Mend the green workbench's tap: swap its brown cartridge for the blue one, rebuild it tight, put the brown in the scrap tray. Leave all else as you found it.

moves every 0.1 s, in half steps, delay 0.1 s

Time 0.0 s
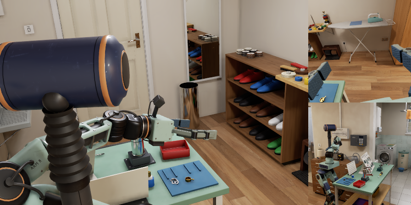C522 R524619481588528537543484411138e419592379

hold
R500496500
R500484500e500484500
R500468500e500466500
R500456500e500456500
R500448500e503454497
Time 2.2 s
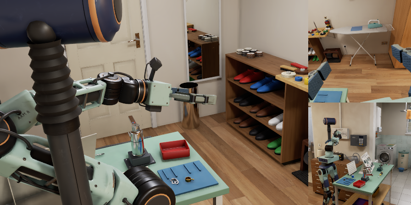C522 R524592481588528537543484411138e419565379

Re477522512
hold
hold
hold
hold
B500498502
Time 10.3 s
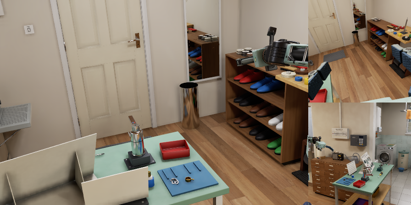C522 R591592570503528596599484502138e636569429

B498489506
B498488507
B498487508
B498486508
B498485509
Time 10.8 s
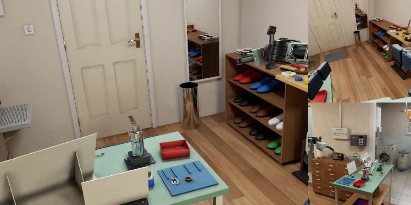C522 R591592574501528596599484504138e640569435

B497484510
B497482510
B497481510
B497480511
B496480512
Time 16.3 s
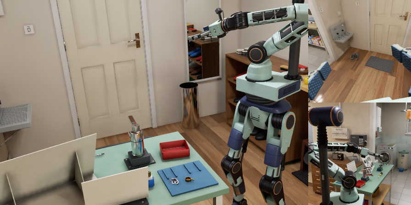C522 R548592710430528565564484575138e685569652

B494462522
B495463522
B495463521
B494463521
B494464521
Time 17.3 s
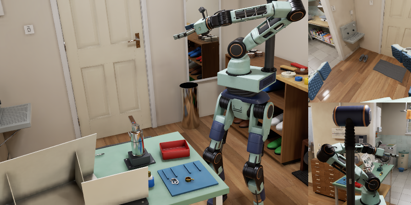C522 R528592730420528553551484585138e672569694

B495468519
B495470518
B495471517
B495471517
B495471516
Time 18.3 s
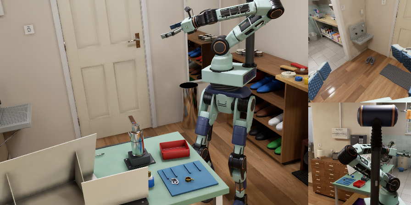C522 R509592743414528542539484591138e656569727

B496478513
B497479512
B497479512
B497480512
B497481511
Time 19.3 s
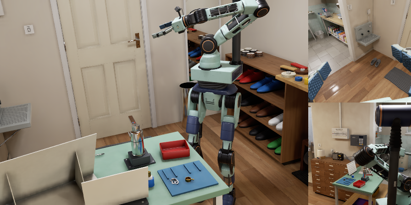C522 R495592751411528534531484594138e644569748

B498488507
B498489506
B498490506
B499491505
B499493504
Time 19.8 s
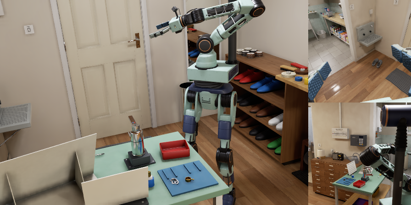C522 R491592753410528532529484594138e640569754

B499494503
B499495503
B499496502
B499498502
B500499501
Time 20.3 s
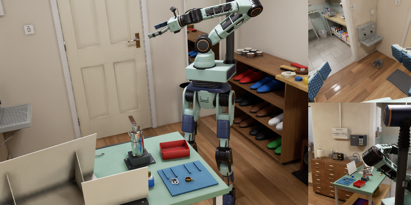C522 R489592754409528531527484595138e637569756

hold
hold
hold
hold
hold
B501498501
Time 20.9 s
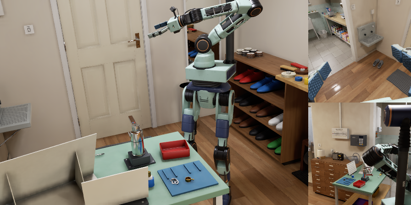C522 R489592754409528531527484595138e637569757

B502496503
B504494505
B505492507
B506489508
B507487509
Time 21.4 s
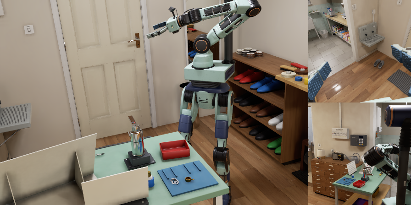C522 R487592753409528530526484595138e635569757

B509485511
B510483513
B511481514
B511480515
B513478517
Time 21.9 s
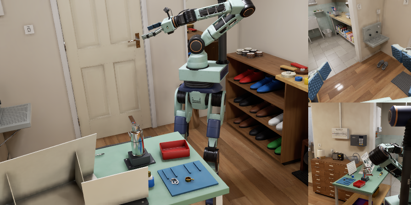C522 R478592749408528526522484596138e626569760

B514476519
B515474520
B516472521
B517471522
B518470523
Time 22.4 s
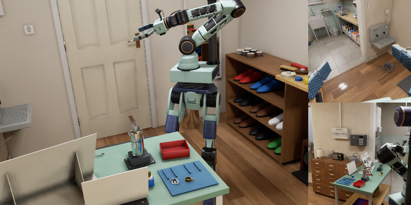C522 R466592742406528519515484598138e613569763

B519468524
B520467525
B520466526
B521465527
B522464528
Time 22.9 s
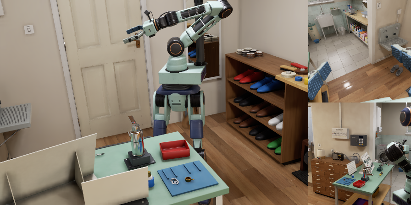C522 R450592731405528510506484599138e594569766

B522463529
B522462529
B522462529
B523461529
B524461530
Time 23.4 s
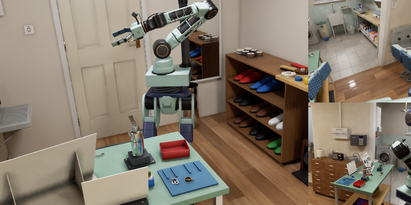C522 R433592717404528499495484599138e573569767

B524461530
B524461530
B523461530
B523461530
B523461530
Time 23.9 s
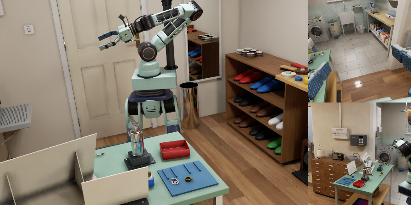C522 R417592699405528488483484597138e550569766

B524460530
B524461530
B523462530
B522463529
B521463528
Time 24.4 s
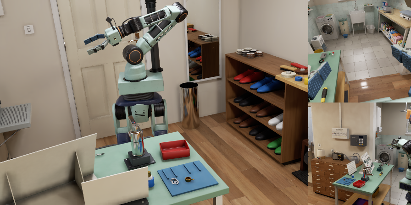C522 R404592680407528478472484595138e528569762

B521464527
B521465526
B520467525
B519468524
B518470524
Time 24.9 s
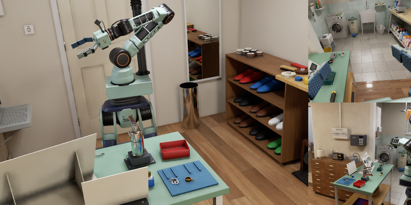C522 R393592662410528468463484591138e508569756

B517470523
B516472522
B515474520
B515475519
B514477517
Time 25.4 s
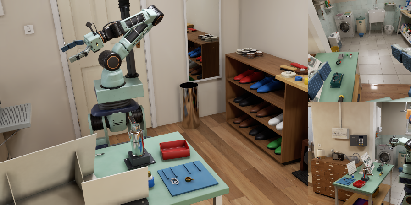C522 R386592647413528461455484588138e493569750

B513479516
B511481515
B510482513
B509484512
B508487510
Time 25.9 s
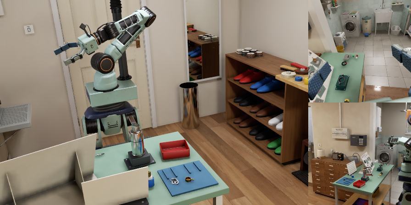C522 R382592635415528455450484585138e482569745

B506489509
B505491507
B504493505
B503495503
B501497502
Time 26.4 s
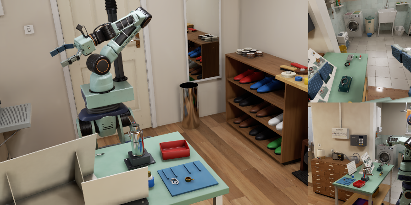C522 R380592629417528453447484584138e477569742

hold
hold
hold
hold
hold
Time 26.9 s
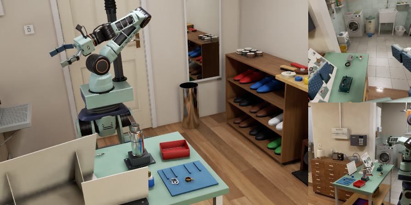C522 R379592629417528452447484583138e476569742

hold
R497502501499502497500
R492508503499504493500
R485514504499506488500
R479520508498510486500
R474528510496512481500e492478474
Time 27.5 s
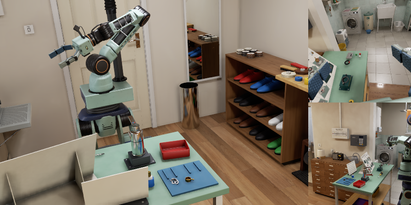C522 R377595630417533455449488585138e475567740

R471534511494516473500e487470470
R465540515494518469500e478462466
R463546519493522466500e472458464
R463552523493526462500e469456458
R465558524493528457500e461454454
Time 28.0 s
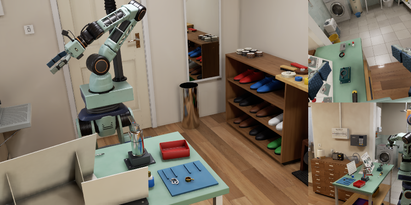C522 R368605634422553467464506593138e470558732

R467564525492532455500e454450451
R471566526489534451500e447450452
R476568529488538449500e439452451
R481568529486540448500e430454451
R484568526485544445500e421456452
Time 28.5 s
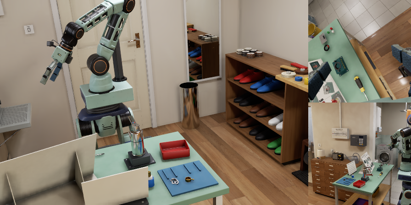C522 R360623641446582482503524597138e456545719

R490562517484542443500e413460455
R500544491485526450500
R509526460491502461500
R511514441497486468500
R509510436500478471500
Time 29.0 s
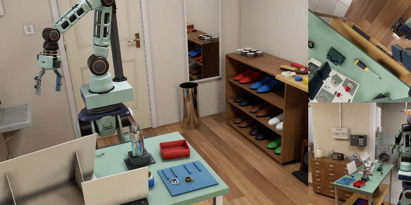C522 R359635639484597480535524590138e432535709

R506514437499474473500
R507520440501474474500
R508526442501476474500
R508532442501478474500e404514446
R509538445502478475500e412522437
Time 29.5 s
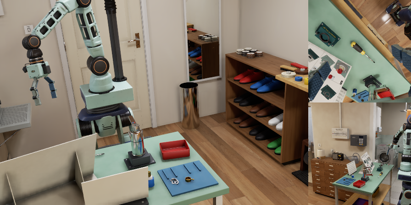C522 R361641622514597481519516597138e403533698

R510544448503478477500e421530432
R510550454503480479500e427536433
R512554457503480479500e434542431
R515558461504480480500e442548428
R516560463506480481500e451552428
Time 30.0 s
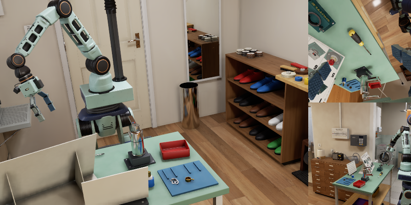C522 R364654609537592490501510600138e381542680

R518562469505480483500e458554431
R518562473505482485500e468554435
R521562478506484487500e475554438
R522562481506486487500e479554443
R519558487505486489500e484554447
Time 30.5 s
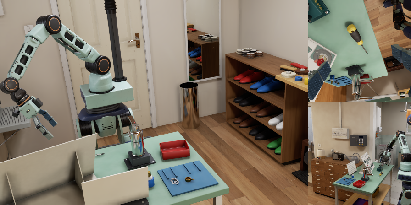C522 R369671601552585504485504599138e370558660

R519556491505486489500e491552452
R518552493504488491500e495548456
R520548494505488494500e497544462
R517542497504490495500e499538467
R516536498502492495500e500534471
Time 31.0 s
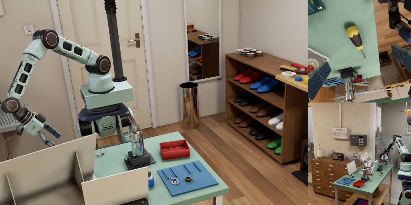C522 R374686599558580516473501596138e367572647

R512528499502494495500e501528478
R509524500503494497500e501524483
R506518501501496498500e501516487
R504510502501498498500
R502502501
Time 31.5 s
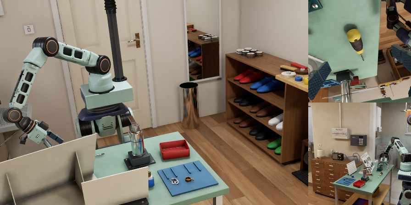C522 R377692598560577520468500595138e367580641

hold
hold
hold
R497512497500502500460
R494524493500504500460
R501536498500502500460
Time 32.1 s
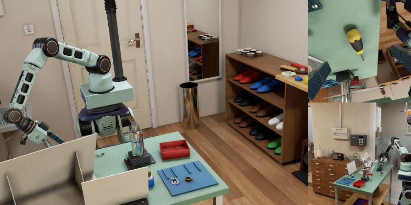C522 R377693598560577520468500595138e367581640

R508544501500500500460
R514546504499500502460
R512538503499500502460
R505522502500500500468
hold
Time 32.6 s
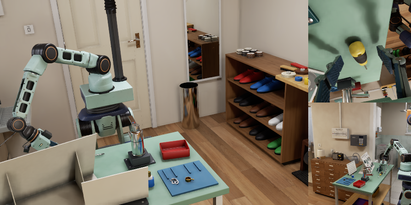C522 R379704598560577520469500595077e366587638

hold
R500500500500500500460
R500500500500500500460
R500500500500500500464
hold
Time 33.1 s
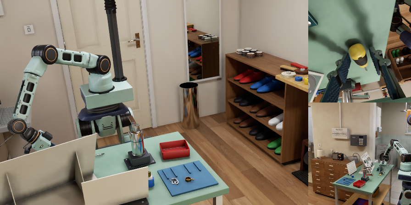C522 R379705598561577520469500595042e365588637

hold
hold
hold
hold
R498476499494500513500
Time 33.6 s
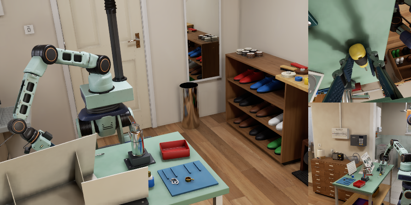C522 R379705598561577520469500595032e365588638

R495446496490500526500
R495418496487500538500
R495408496486500546500
R500410496485500553500
R508416497485500554500
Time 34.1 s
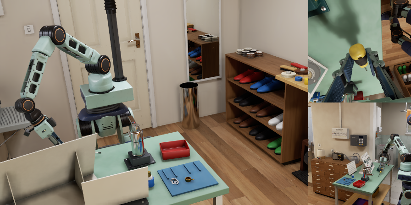C522 R378690597537592511470501595032e379564646

R515430500485498554500
R520440500485498554500
R525448502485500553500
R529456504485500553500
R532466506485500553500e581482540
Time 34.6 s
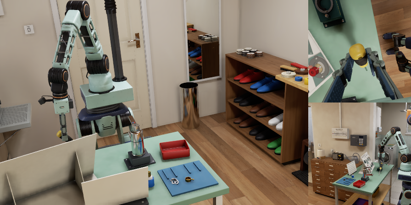C522 R383671598487599496469500595032e409543664

R537474505484500552500e576494527
R540482504483500554500e587508510
R545490507484500556500e601524495
R543496506485500554500e606536484
R538502504483500547500
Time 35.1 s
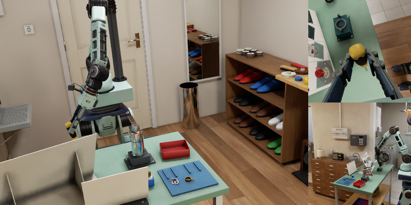C522 R394665600442579482469500595032e433543670

R527508503487500534500
R519512502493500521500
R508516501498500510500
R502522501
R500516500
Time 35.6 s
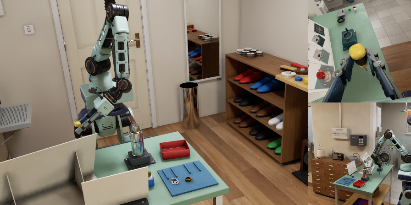C522 R401668601422558475469500595032e452553665

hold
hold
R498510499501500498508
hold
hold
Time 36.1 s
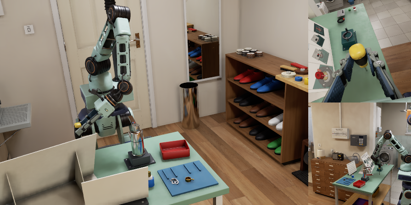C522 R401669601422557475469500595033e453554664

R498508499502500490500
R498508499505500478500
R497510501509500469500
R497512503513500462500
R495512502516502459500
